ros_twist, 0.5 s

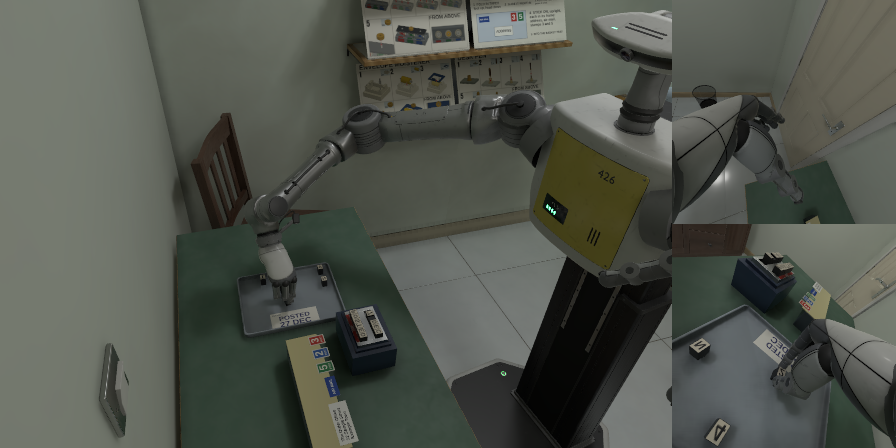R 659 -318 33, 0 0 -100, 0 100 0, 4, tips 16 36 134, 17 64 135, 7 47 72, -11 44 64. L 501 378 583, 68 -32 -66, -19 -94 27, 104, tips 9 10 133, 25 -112 135, 6 -113 135, -11 -113 131. Base. Camera 888 542 939, -31 -73 -61, -92 39 0

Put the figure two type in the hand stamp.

right_twist: {linear: {x: -0.031, y: 0.034, z: 0.143}, angular: {x: -0.03, y: -0.01, z: 0.53}}
right_gripper: {position: 0.000}
right_thumb: {thumb_x: 0.000, thumb_y: 0.000, thumb_z: 0.000}
right_index: {index_x: 0.000, index_y: 0.000, index_z: 0.000}
right_middle: {middle_x: 0.000, middle_y: 0.002, middle_z: -0.009}
right_ring: {ring_x: 0.000, ring_y: 0.002, ring_z: -0.006}
left_twist: {linear: {x: -0.001, y: -0.001, z: 0.000}, angular: {x: 0.00, y: 0.00, z: 0.00}}
left_gripper: {position: 0.104}
left_thumb: {thumb_x: 0.000, thumb_y: 0.000, thumb_z: 0.000}
left_index: {index_x: 0.000, index_y: 0.000, index_z: 0.000}
left_middle: {middle_x: 0.000, middle_y: 0.000, middle_z: 0.000}
left_ring: {ring_x: 0.000, ring_y: 0.000, ring_z: 0.000}
cmd_vel: {linear: {x: 0.000, y: 0.000}, angular: {z: 0.000}}
